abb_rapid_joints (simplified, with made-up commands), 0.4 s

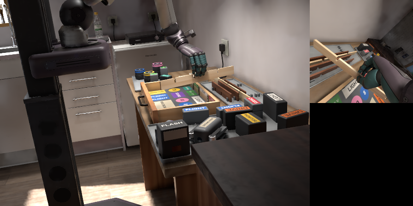R joints -6 57 27 102 95 -71 -27, 523 65 877, 9 -18 -98, 42 -89 20, 4, tips 15 38 123, 21 57 125, 4 57 125, -13 54 121, -28 55 110. Torso joints 749. Base. Camera 68 -1181 1195, 19 93 -31, 97 -23 -10
MoveAbsJ [-6.1,56.9,26.5,102.0,95.1,-70.7,-26.7], v10, fine, tool0;
g_MoveTo 4.4;
Set_thumb [15.2,37.9,123.5];
Set_index [20.8,57.5,124.5];
Set_middle [4.0,57.2,124.7];
Set_ring [-12.7,54.3,121.0];
Set_little [-28.0,55.1,109.5];
Set_torso [748.7];
Set_base [0.0,0.0,0.0];

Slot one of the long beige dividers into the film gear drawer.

MoveAbsJ [-4.2,61.6,29.6,86.9,120.4,-84.3,-18.8], v200, fine, tool0;
g_MoveTo 1.7;
Set_thumb [15.3,40.0,122.5];
Set_index [20.8,57.0,124.2];
Set_middle [4.0,57.1,124.7];
Set_ring [-12.5,53.9,121.5];
Set_base [0.0,0.1,0.0];
